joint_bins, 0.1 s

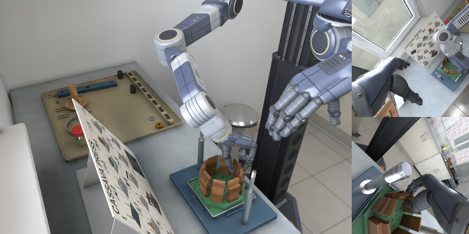R joints -18 77 -86 45 117 -84 -119, 380 194 99, 5 27 -96, -99 13 -1, 16, tips 16 30 124, 24 61 125, 7 61 126, -10 43 56, -22 42 51. L joints 72 87 -42 88 94 -102 -11, 446 373 392, 0 0 -100, -88 48 0, 96, tips 15 12 123, 21 -106 124, 4 -106 125, -13 -107 122, -28 -104 102. Torso joints 604. Base. Camera 887 595 725, -48 -65 -59, -80 59 -1

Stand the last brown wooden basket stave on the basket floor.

129 130 129 130 128 126 131 60 128 129 128 128 128 128 128 128 128 128 129 130 129 127 131 128 128 128 128 128 128 128 255 128 128 128 128 128 128 128 128 128 128 128 128 128 128 128 128 128 128 128
